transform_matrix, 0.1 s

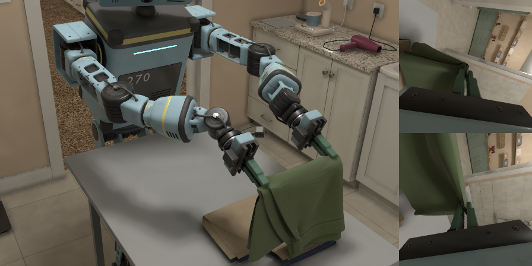R 834 -98 1070, 92 -2 -38, 38 0 92, 7. L 843 138 1075, 92 -2 -38, 38 -1 92, 7. Base. Camera 1517 -771 1723, -72 51 -48, 57 82 2
right matrix: 0.023 0.382 0.924 0.834 1.000 -0.003 -0.024 -0.098 -0.006 0.924 -0.382 1.070; gripper: 0.007
left matrix: 0.018 0.380 0.925 0.843 1.000 -0.008 -0.016 0.138 0.001 0.925 -0.380 1.075; gripper: 0.007
base: 0.000 0.000 0.000

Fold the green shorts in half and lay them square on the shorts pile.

right matrix: 0.024 0.393 0.919 0.824 1.000 -0.004 -0.024 -0.097 -0.006 0.919 -0.393 1.061
left matrix: 0.018 0.391 0.920 0.833 1.000 -0.009 -0.016 0.139 0.002 0.921 -0.391 1.064; gripper: 0.004
